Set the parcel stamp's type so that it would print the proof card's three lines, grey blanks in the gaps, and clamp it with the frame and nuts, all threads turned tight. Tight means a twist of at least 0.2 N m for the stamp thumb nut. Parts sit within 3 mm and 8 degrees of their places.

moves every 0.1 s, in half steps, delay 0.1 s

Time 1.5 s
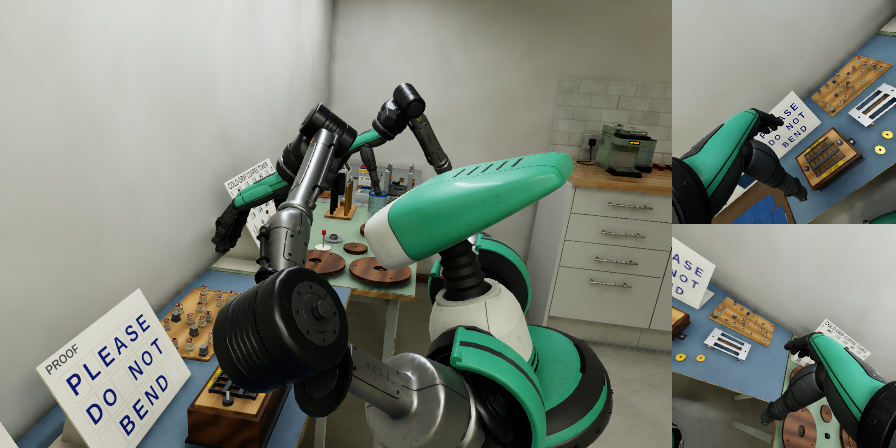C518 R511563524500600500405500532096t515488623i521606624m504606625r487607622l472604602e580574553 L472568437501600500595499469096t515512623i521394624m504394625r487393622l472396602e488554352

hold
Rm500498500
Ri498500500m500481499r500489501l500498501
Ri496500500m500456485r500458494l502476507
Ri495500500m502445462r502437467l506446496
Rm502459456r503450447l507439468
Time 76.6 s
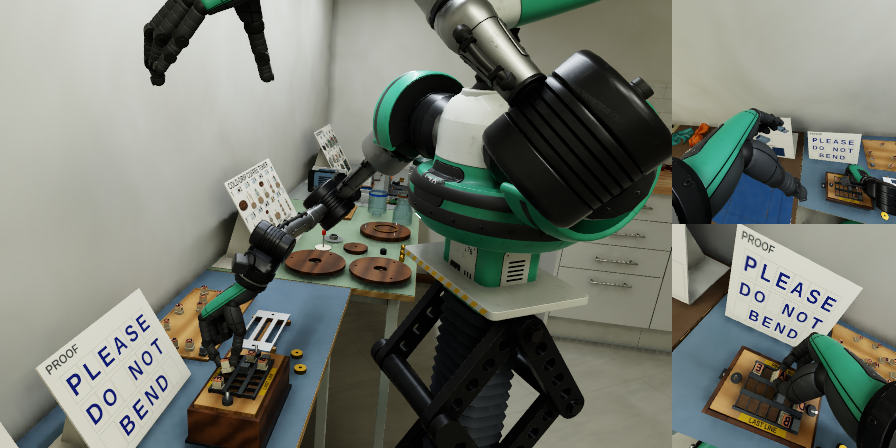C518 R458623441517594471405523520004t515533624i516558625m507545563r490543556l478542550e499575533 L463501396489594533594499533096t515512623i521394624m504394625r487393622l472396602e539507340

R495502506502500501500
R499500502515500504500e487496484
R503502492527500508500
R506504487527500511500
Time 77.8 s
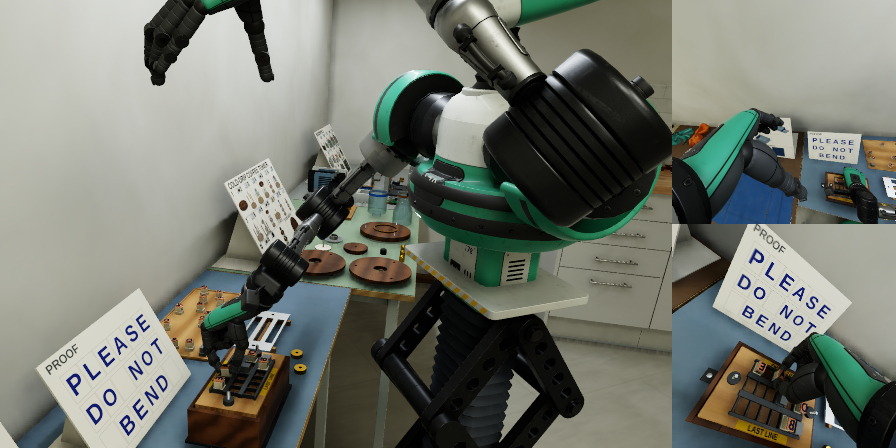C518 R458625441504600496403505523003t515533624i516559625m507545563r490543556l478542550e496577521 L463501396489594533594499533096t515512623i521394624m504394625r487393622l472396602e539507340

Rt500499500i500499500
Rt500499500i500501500
Rt500498500
Rt500498500i500502500
Rt500498500i500502500
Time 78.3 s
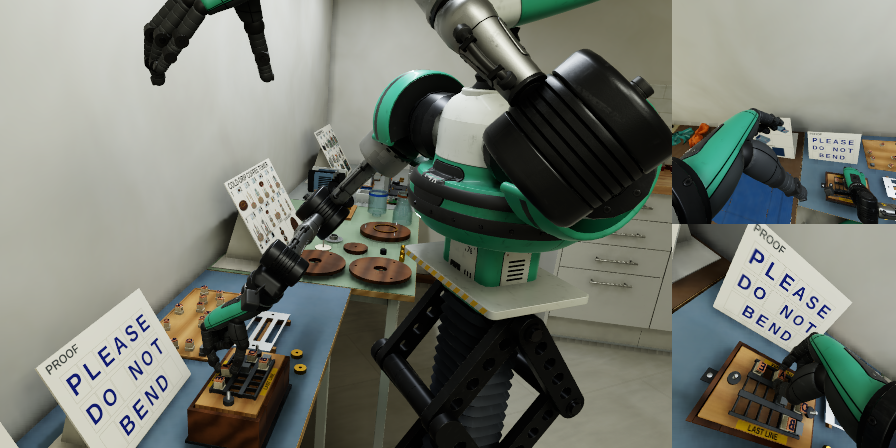C518 R458626441505600496403505523007t515531624i516560626m507545563r490543556l478542550e496577521 L463501396489594533594499533096t515512623i521394624m504394625r487393622l472396602e539507340

hold
Ri499503500m500499505r500500503l500499504
Rm500499504r500499504l500499503
Rm499499507r500498507l501498506
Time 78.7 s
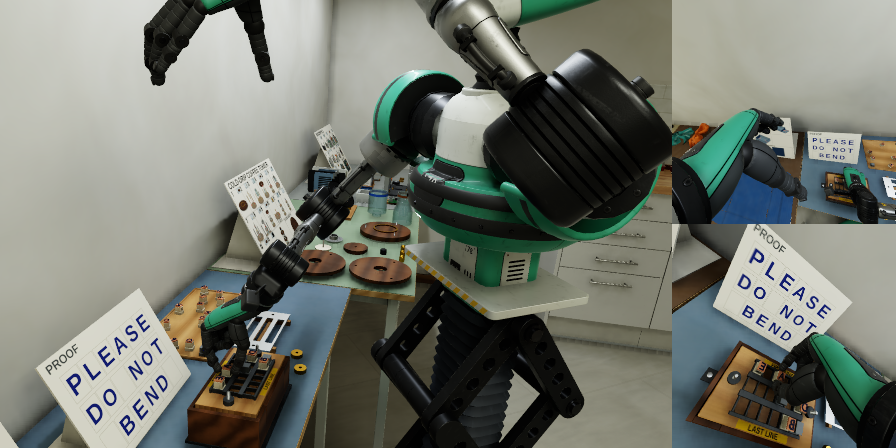C518 R458626441505600496403505523009t515529624i516562626m507544564r490543556l478541551e496577521 L463501396489594533594499533096t515512623i521394624m504394625r487393622l472396602e539507340

Rr500499504l501499502
Rr500501503l501498503
Rm500500502r500500502l501499503
Rm500500502
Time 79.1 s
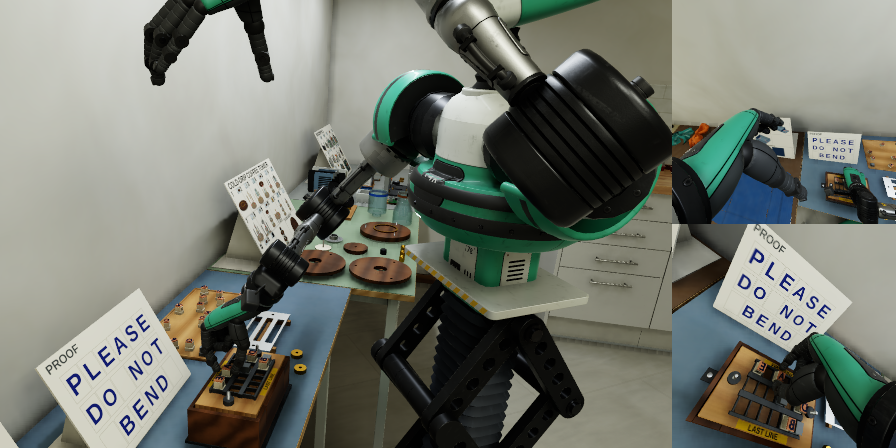C518 R458626441505600496403505523010t515529624i515565626m506543570r490541563l478539556e496577521 L463501396489594533594499533096t515512623i521394624m504394625r487393622l472396602e539507340

R500498500m500500502r500500502
R500496500m500500502r500500502l500500501
R500490500m500500502r500499501
R502480501r500499501
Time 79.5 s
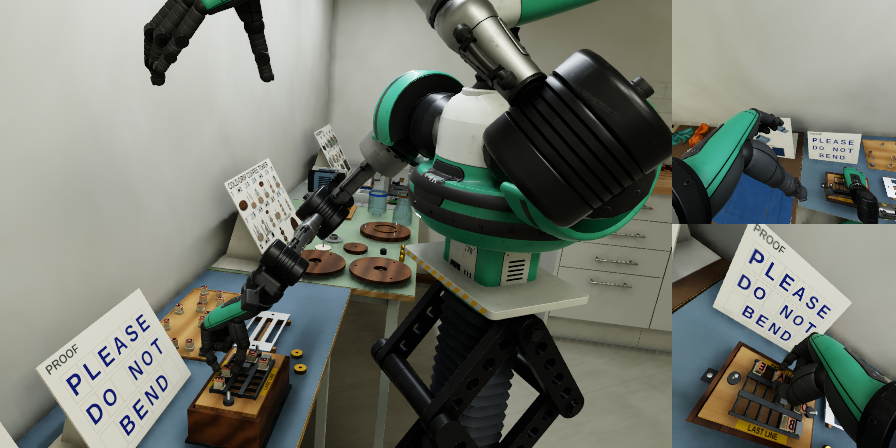C518 R458625441505600496403505523009t515529624i515564626m506543572r490541565l479538559e496577521 L463501396489594533594499533096t515512623i521394624m504394625r487393622l472396602e539507340

R498470509500494500500m500501502
R493464522499482502500m500501501
R482470542499470502500
R472482567500458503500e497446600
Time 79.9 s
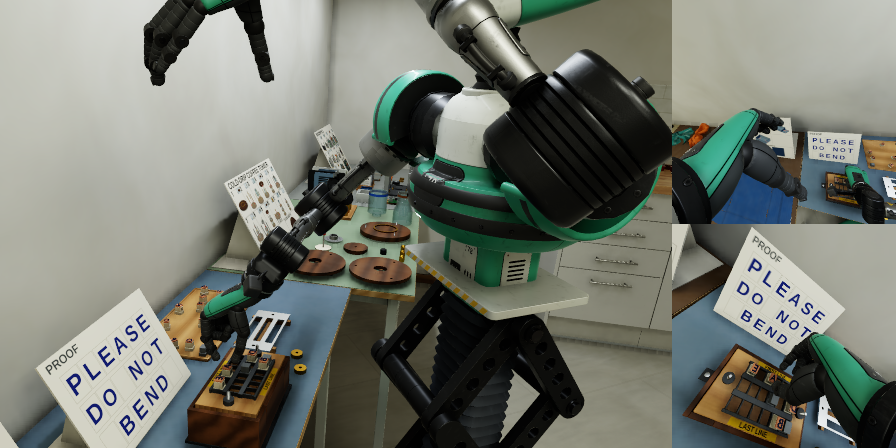C518 R458620443504600496402505518010t515529624i515564626m506543574r490540566l479538559e495575525 L463501396489594533594499533096t515512623i521394624m504394625r487393622l472396602e539507340

R467494583500448503500
R466498588498444503500
R466500588498444503500
R466504588500442503500
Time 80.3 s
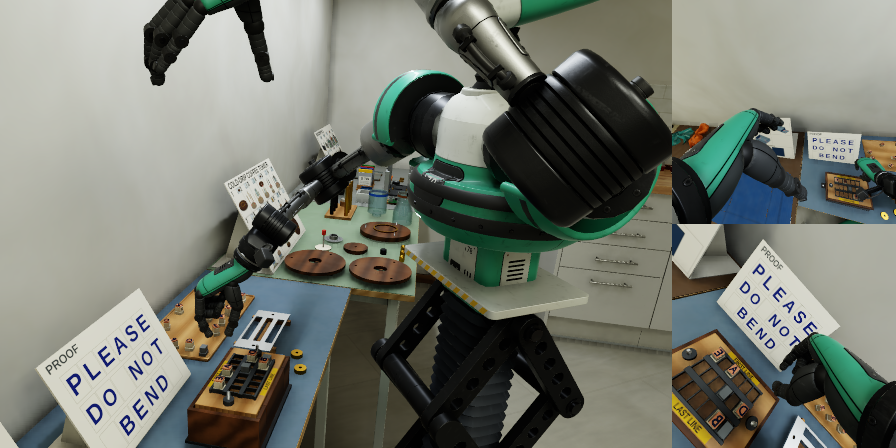C518 R451618459504600497402504482010t515529624i515564626m506543574r490540566l479538559e496561547 L463501396490594533594499533096t515512623i521394624m504394625r487393622l472396602e539507339

R466512588500442503500
R466518585499444502500
R466524581499448502500
R468526572498454503500
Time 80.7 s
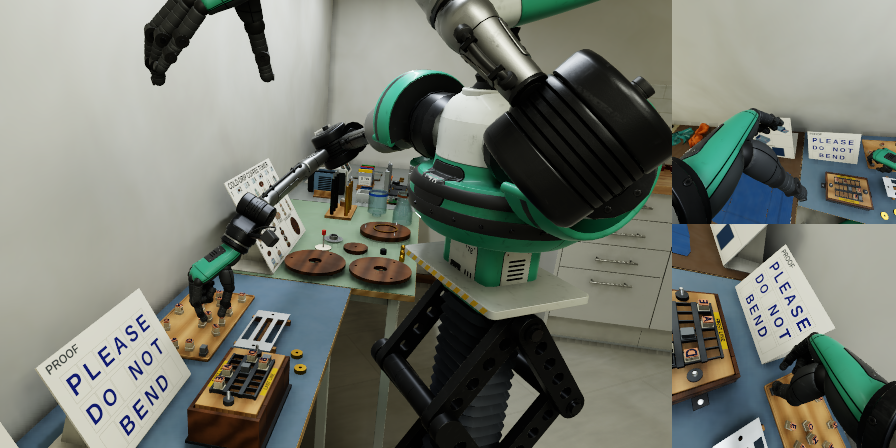C518 R443621480504600499421503438010t515529624i515564626m506543574r490540566l479538559e502542564 L463501396489594533594499533096t515512623i521394624m504394625r487393622l472396602e539507339

R472528567500456503500
R473528563500458503500
R475530560500458503500
R475532560502458501500e490512490
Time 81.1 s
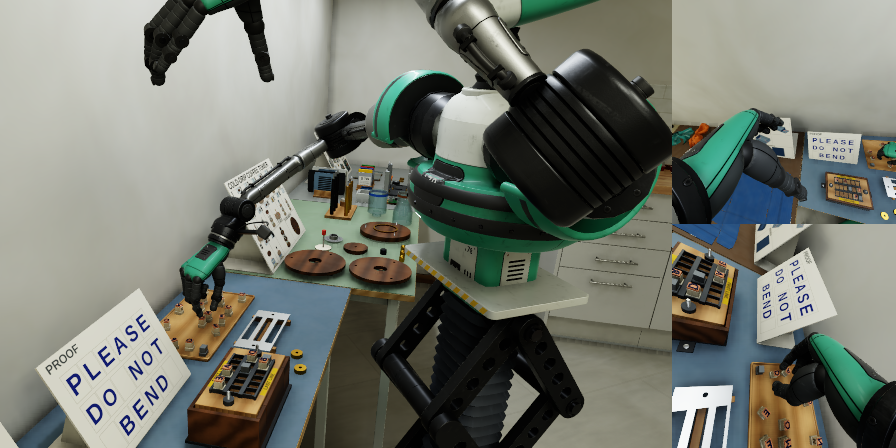C518 R438626493503600500442502419010t515529624i515564626m506543574r490540566l479538559e503539565 L463501396489594533594499533096t515512623i521394624m504394625r487393622l472396602e539507339

R474532561502454501500e485520483
R474530561500454503500
R479526552499460502500
R486520540500470500500
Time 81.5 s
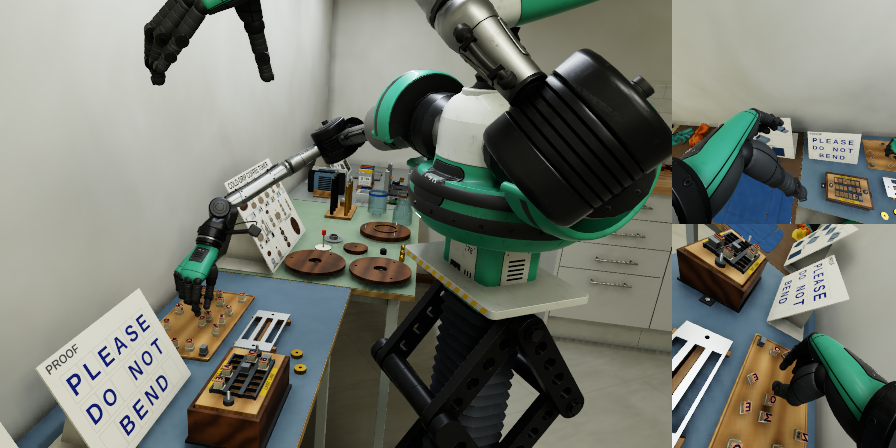C518 R432633506502600501471501404010t515529624i515564626m506543574r490540566l479538559e500543562 L463501396489594533594499533096t515512623i521394624m504394625r487393622l472396602e539507339

R492514527502482501500
R495508516502492501500
hold
R499500502
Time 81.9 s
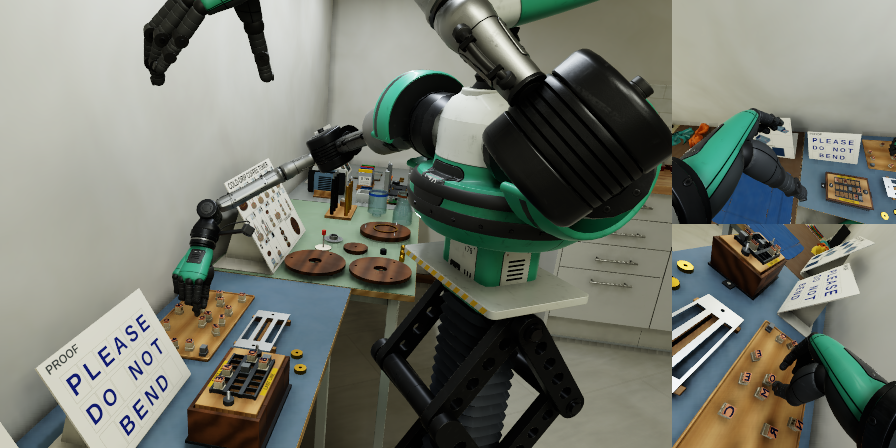C518 R430636513502600501486501401010t515529624i515564626m506543574r490540566l479538559e498547559 L463501396489594533594499533096t515512623i521394624m504394625r487393622l472396602e539507339

R499500502
hold
R500500500500498500500
hold
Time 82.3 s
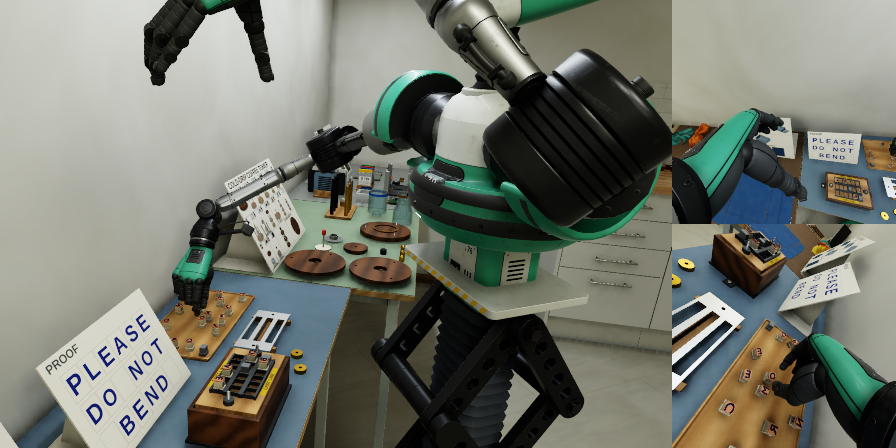C518 R430637513502600501486501401010t515529624i515564626m506543574r490540566l479538559e498548558 L463501396489594533594499533096t515512623i521394624m504394625r487393622l472396602e539507339

R500500500500500500500
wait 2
R505506497500496500500
R508516493500492497500
R507522495500494497500
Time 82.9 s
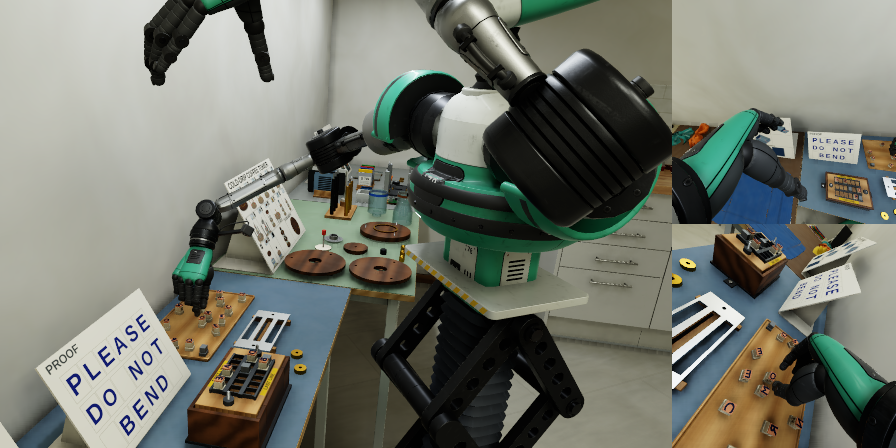C518 R430637513502600501488501401010t515529624i515564626m506543574r490540566l479538559e498548558 L463501396489594533594499533096t515512623i521394624m504394625r487393622l472396602e539507339

R501524498500496500500
R500520500
R500512500t500503500i500496500
R502504501t501503499i501495499l500501500
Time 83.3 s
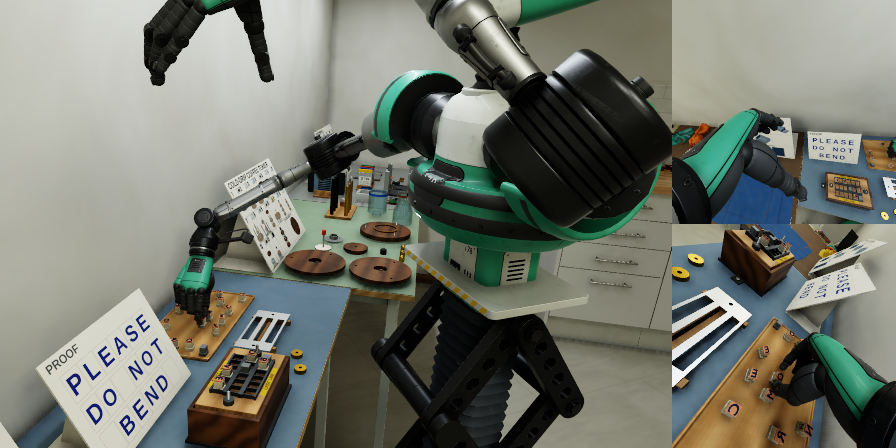C518 R431642512503600501491501400010t515529624i515564626m506543574r490540566l479538559e497551555 L463501396490594533594499533096t515512623i521394624m504394625r487393622l472396602e539507339

R500502503t501508498i502491497m500500497r500500497l500501498
R499500504t500504500i501495500m500500501r501500500l500501500
Rt500499500i499500500m500500501r500500501
Rt500504499i500496499m499500500r500500501l501500500
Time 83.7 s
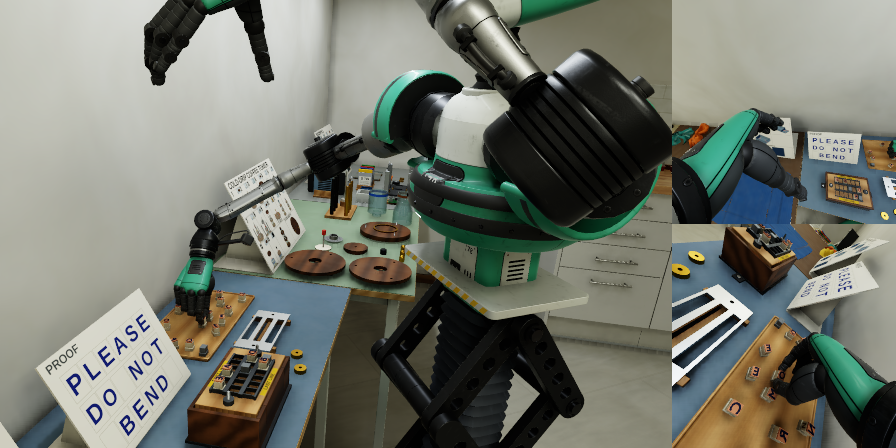C518 R431643513503600501491501400004t515533624i516559625m506544573r490540564l478539558e497552555 L463501396489594533594499533096t515512623i521394624m504394625r487393622l472396602e539507339

Rt501508497i501491496m500500497r500500497l501500497
Rt501510497
R501496498t501510497i501491497m500500497r500500497
R501484498m500500497r500500497l500500498
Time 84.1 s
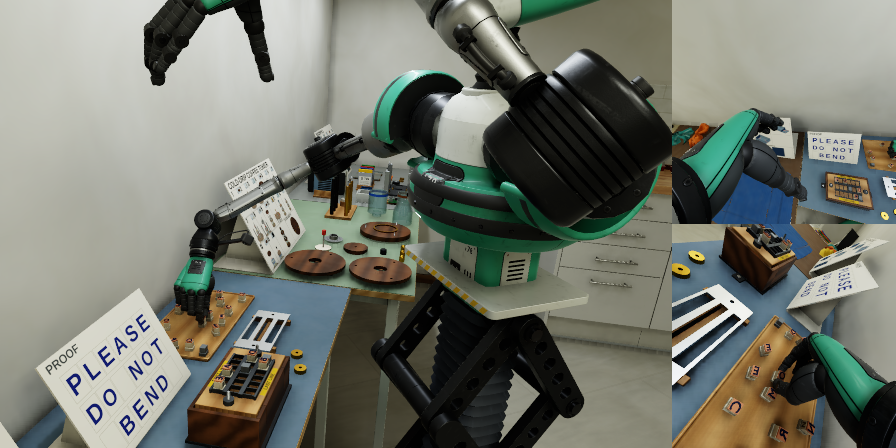C518 R431643513503600501491501400003t515533624i516558625m506544572r490540563l479540557e497552555 L463501396489594533594499533096t515512623i521394624m504394625r487393622l472396602e539507339

R501468498500504500500m500500497l500500498
R506446489498516499500m500500497r500500497l500501498
R514434476495532496500
R529440451492546494500m500500497r500501497l500501498
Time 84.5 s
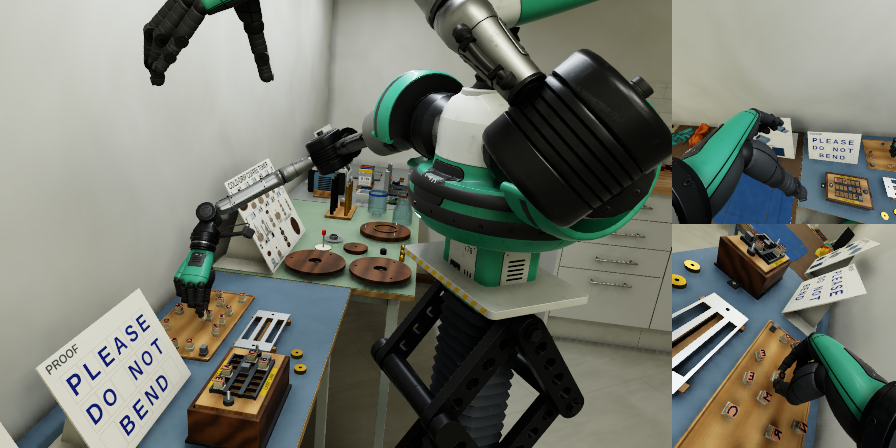C518 R432634511504600500483501401003t515533624i516558625m506544568r490540560l479540554e500545561 L463501396490594533594499533096t515512623i521394624m504394625r487393622l472396602e539507339

R541452433491556493500
R541464433492554491500m500500497l500501498
R534470438492546491500m500500497r499501498
R532474441492542491500
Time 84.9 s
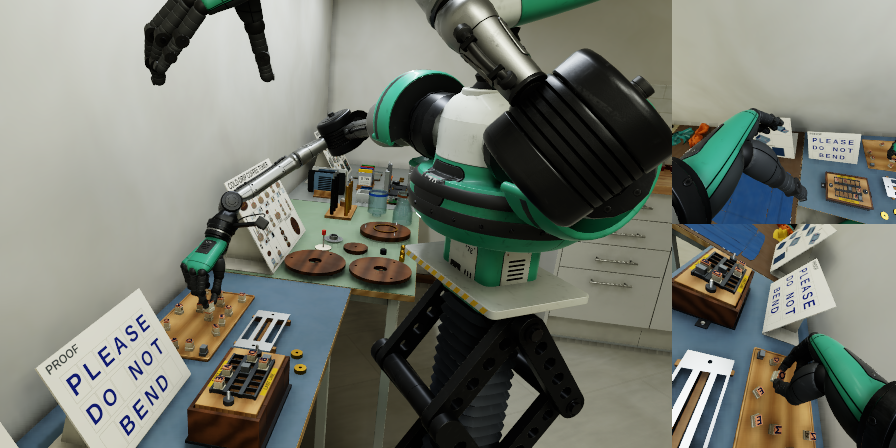C518 R439626500507600494451498413003t515533624i516558625m506544566r491541557l478541552e504537567 L463501396490594533594499533096t515512623i521394624m504394625r487393622l472396602e539507340

R534476445493540489500
R532476447495540491500m500501499r500502499
R534478445495540491500
R537478437494546488500
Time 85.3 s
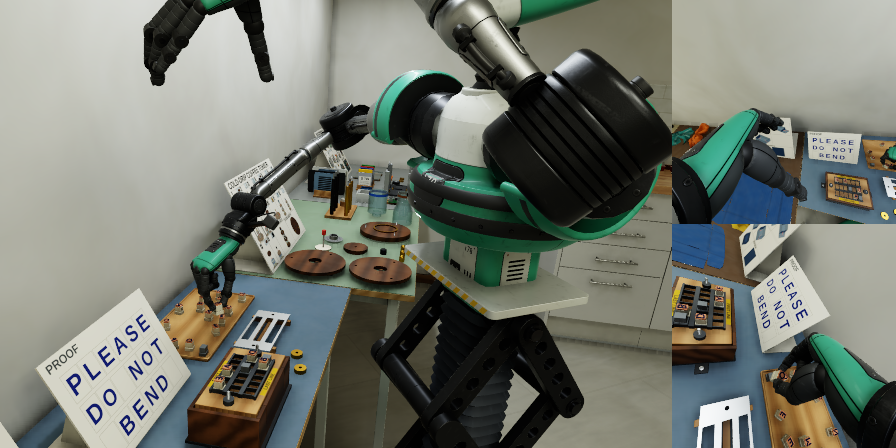C518 R446620487510599488427499432004t515533624i516558625m506544563r490542556l478542551e505534568 L463501396490594533594499533096t515512623i521394624m504394625r487393622l472396602e539507339

R539480429495552483500
R542484421495558483500
R545490418497560482500
R543494417497560482500
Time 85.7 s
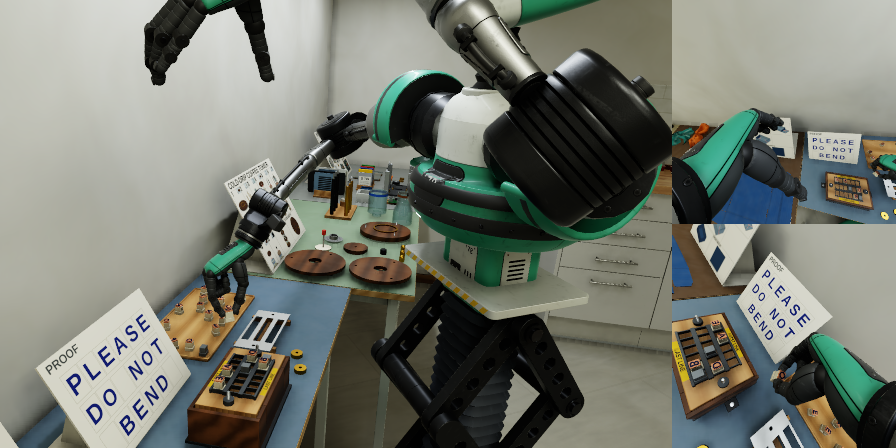C518 R454616472514597480407505463004t515533624i516558625m506545563r490543556l478542551e503541565 L463501396489594533594499533096t515512623i521394624m504394625r487393622l472396602e539507340

R544500420498556480500
R539504432499546482500
R530508447500536484500
R519512467500524490500
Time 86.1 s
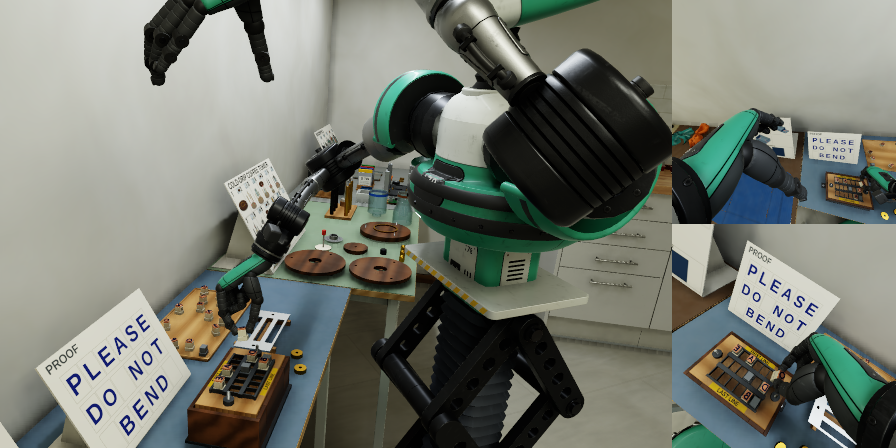C518 R463616455516595472402518503004t515533624i516558625m506545563r490543556l478542551e498559551 L463501396490594533594499533096t515512623i521394624m504394625r487393622l472396602e539507340

R511514483501512496500
R505512494501504498500
hold
hold
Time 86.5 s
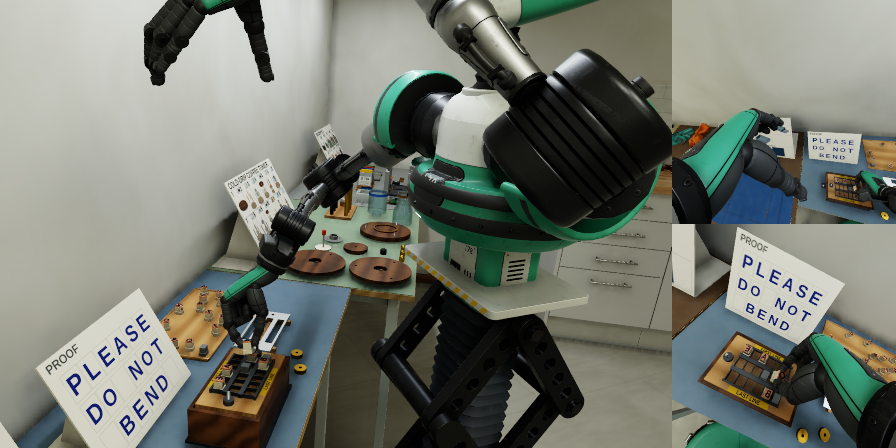C518 R466618449517594470403522514004t515533624i516558625m506545563r490543556l478542551e498566545 L463501396489594533594499533096t515512623i521394624m504394625r487393622l472396602e539507340

hold
R500500500500502500500
hold
hold
R503508500501502498500
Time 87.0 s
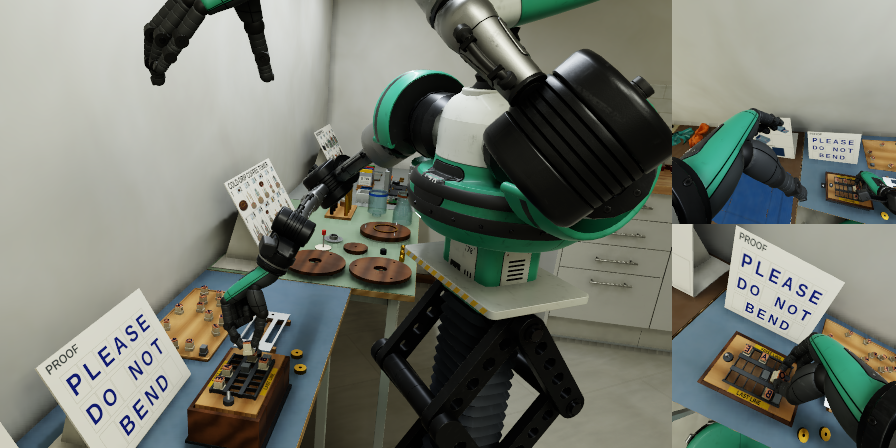C518 R466618449517594470404522515004t515533624i516558625m506545563r490543556l478542551e498566544 L463501396489594533594499533096t515512623i521394624m504394625r487393622l472396602e539507339

R503518500
R501520498501502498500
R500518497
R500514497
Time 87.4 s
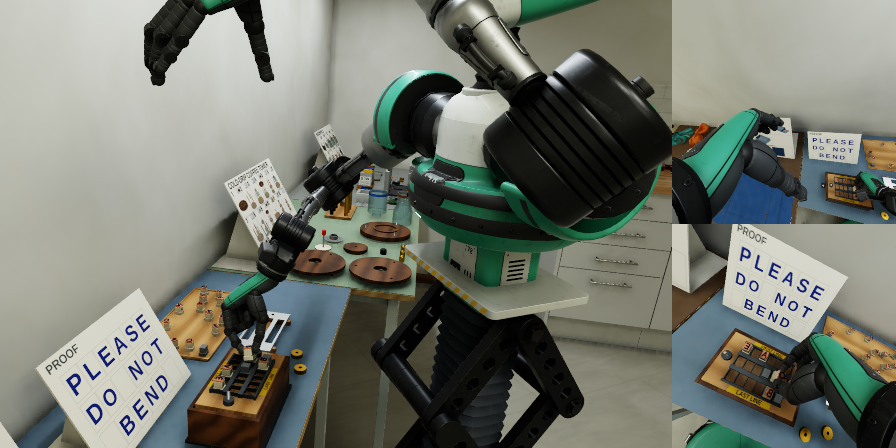C518 R467622449517594471404523517004t515533624i516558625m506545563r490543556l478542551e498567543 L463501396489594533594499533096t515512623i521394624m504394625r487393622l472396602e539507339

R500510500
R498504506
R497502508502500501500
R497500500512500504500
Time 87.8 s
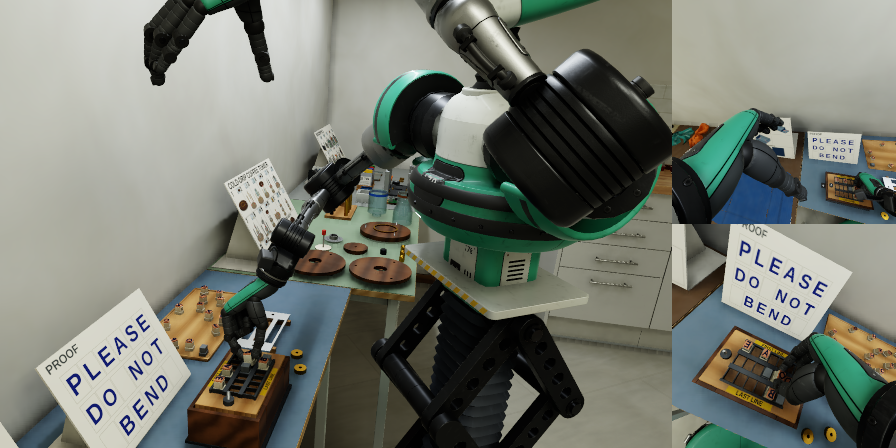C518 R466624450517594471404523517004t515533624i516558625m506545563r490543556l478542551e499568543 L463501396489594533594499533096t515512623i521394624m504394625r487393622l472396602e539507339

R502502491524500509500e480514458
R504504488528498510500
R503504490525498507500
R502504491519500502500
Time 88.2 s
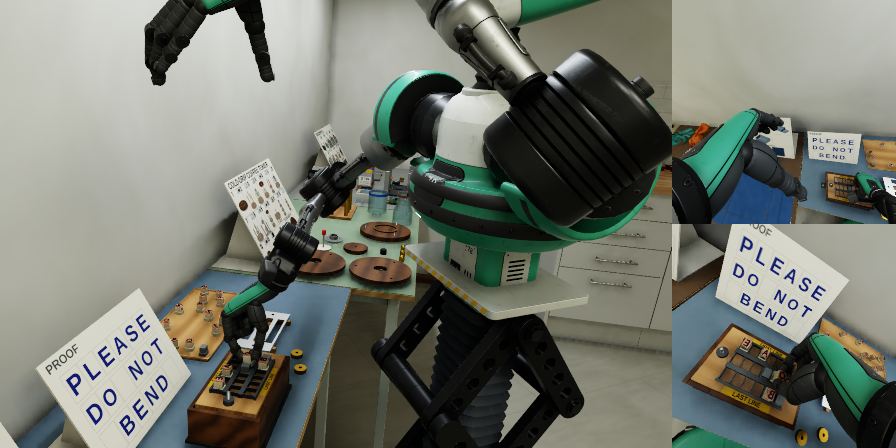C518 R466624449512598487403515519004t515533624i516558625m506545563r490543556l478542551e495571535 L463501396489594533594499533096t515512623i521394624m504394625r487393622l472396602e539507340

R501504496511500499500
R501502498506500499500
hold
hold
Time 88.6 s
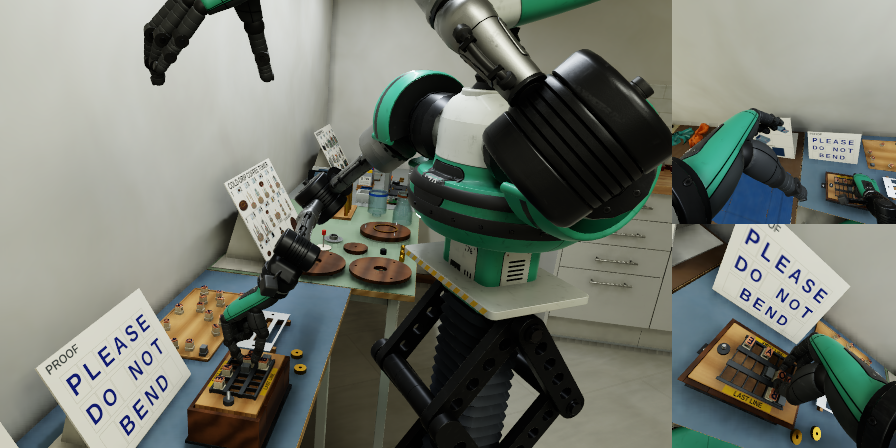C518 R466625448512599494403513520004t515533623i516558625m506545563r490543556l478542551e494572531 L463501396489594533594499533096t515512623i521394624m504394625r487393622l472396602e539507340

Rt502508498i501493498
R500500500t500503499i500498499
Rt500499500i500501500
Rt500498500i500501500
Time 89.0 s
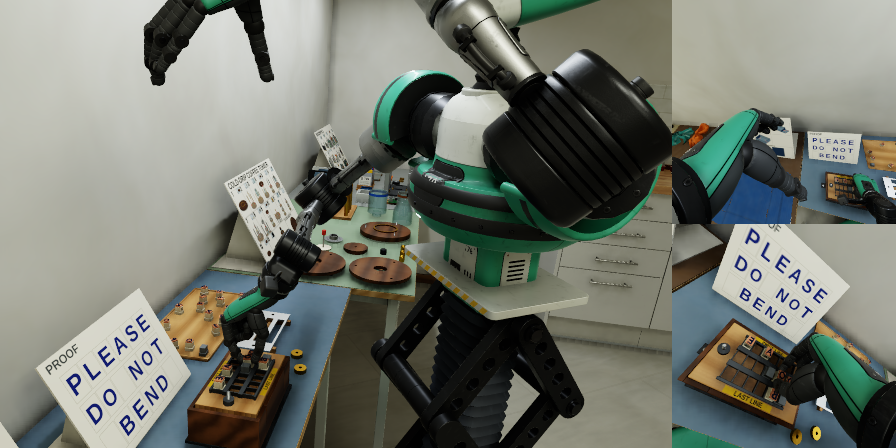C518 R466625448512599494403513520005t515533624i516559625m506545563r490543556l478542551e494572531 L463501396489594533594499533096t515512623i521394624m504394625r487393622l472396602e539507340

Ri500501500
Rt500499500
hold
hold
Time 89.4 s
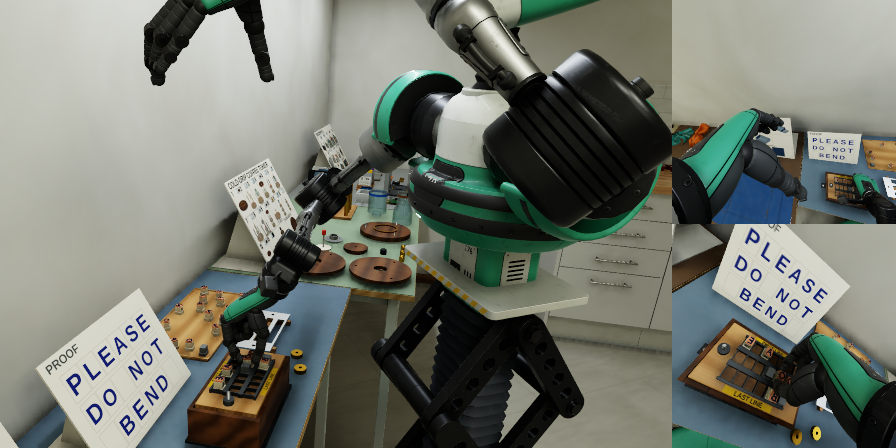C518 R466625448512599494403513520007t515531624i516560625m506545563r490543556l478542551e494572531 L463501396489594533594499533096t515512623i521394624m504394625r487393622l472396602e539507340

R497500500
hold
R496498502
R497496500
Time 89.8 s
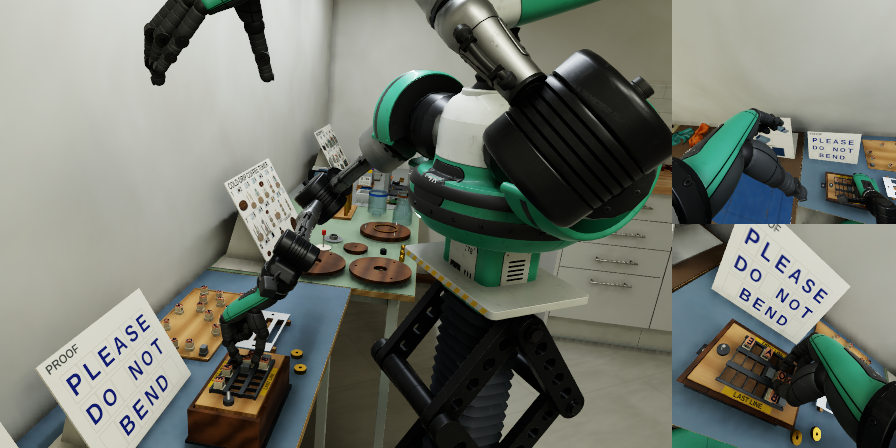C518 R466625448512599494403513520008t515530624i516560625m506545563r490543556l478542551e494572531 L463501396489594533594499533096t515512623i521394624m504394625r487393622l472396602e539507340

R497494500
R500484500
R499472504
R496466527t500501500i499501500m500500501
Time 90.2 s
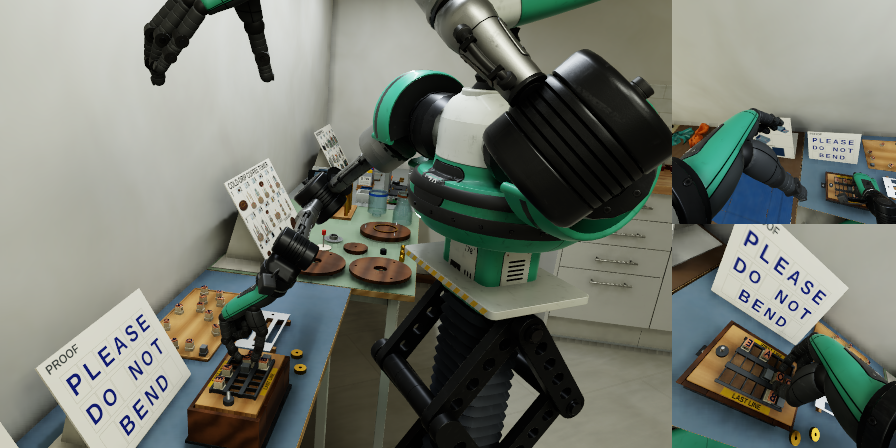C518 R466624448512599494403513520008t515530624i516560625m506545563r490543556l478542551e494571531 L463501396489594533594499533096t515512623i521394624m504394625r487393622l472396602e539507340

R492468555502500501500i499503500m500500502r500499502l500498504
R486480588503502502500m500499507r500498506l500499503
R480494615502502504500t500499500m500499504r500498504l501498506e524436601
R478506628502502504500i500501500m500499507r500498506l501499504e532418607
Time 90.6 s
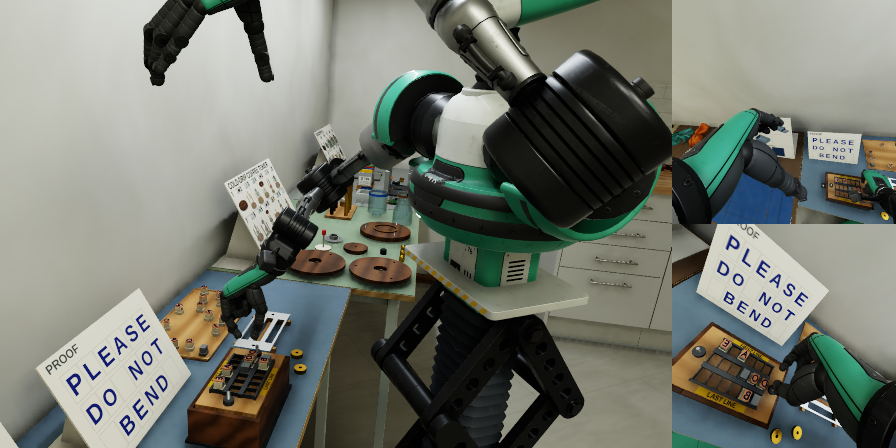C518 R464618460511599495403512521008t515531624i515563625m507545565r490542558l478540554e495566542 L463501396490594533594499533096t515512623i521394624m504394625r487393622l472396602e539507340

R477512632502502504500m500500505r500499505l501499504e541410596
R478520628503502502500m500500505e543408580
R478528628505502504500t500500501r500500502e540408565
R478534628503504505500r500500501l500500501
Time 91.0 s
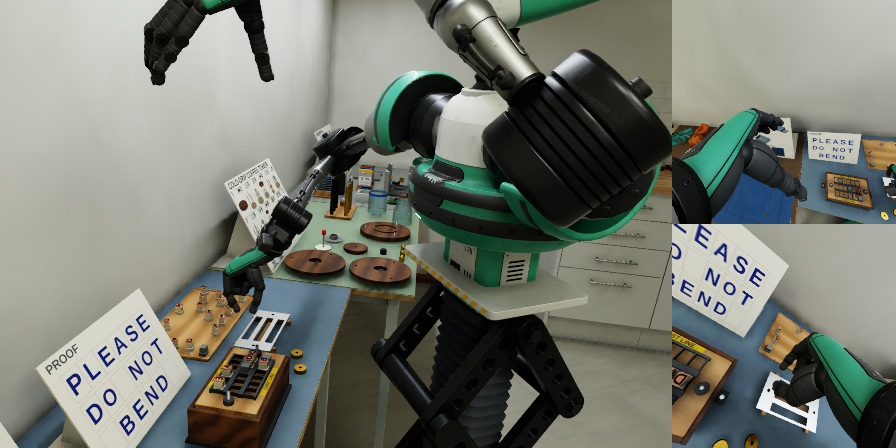C518 R458621491508600497403508522009t515530624i515564625m507544573r490540565l479539559e505542566 L463501396489594533594499533096t515512623i521394624m504394625r487393622l472396602e539507340

R477536625502504504500r500500501
R477534625502502504500m500500501
R477534625502502504500
R478532621502504504500
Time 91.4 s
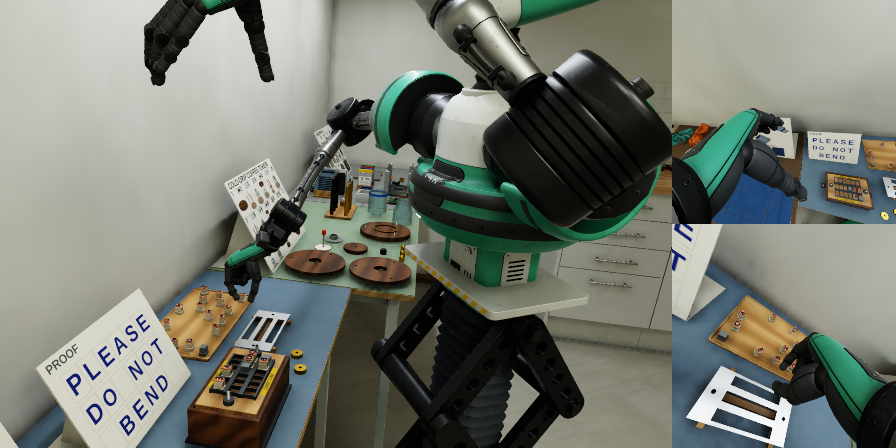C518 R454628515505600498403505524009t515530625i515564625m507544574r490540566l479539560e510530571 L463501396489594533594499533096t515512623i521394624m504394625r487393622l472396602e539507340

R480530612503502505500
R484526594503502502500
R487520574503502502500
R491512549
